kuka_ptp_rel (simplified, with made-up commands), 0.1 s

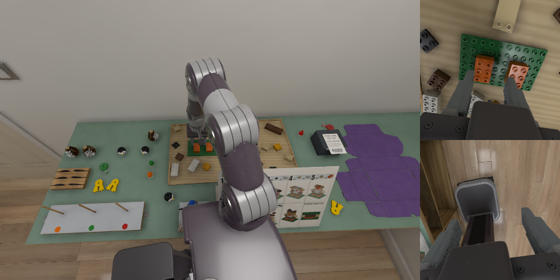R joints -5 -5 39 121 0 24 5, 306 -166 239, 0 0 -100, 0 -100 0, 94. L joints 102 46 27 89 0 17 -19, -24 576 80, 0 1 -100, 99 -12 0, 48. Torso joints 804. Base. Head 81 57. Camera -50 71 867, 9 54 -84, 99 -16 0

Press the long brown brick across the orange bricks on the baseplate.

R: PTP_REL {A1 -0.02, A2 -0.06, A3 0.00, A4 0.05, A5 -0.01, A6 -0.01, A7 0.03}
L: PTP_REL {A1 -3.10, A2 -1.14, A3 -0.20, A4 0.62, A5 0.51, A6 0.72, A7 4.13}
